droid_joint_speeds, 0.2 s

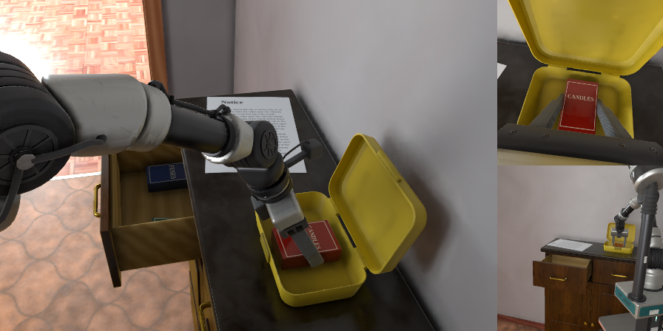R joints 17 28 15 99 145 -34 52, 623 -114 237, 39 -24 -89, -52 -85 0, 76. Torso joints 291. Camera 130 -417 883, 56 53 -64, 71 -70 4

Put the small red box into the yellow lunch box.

[-0.01, 0.02, -0.01, 0.02, -0.03, 0.03, 0.03, 0.42, 0.000]
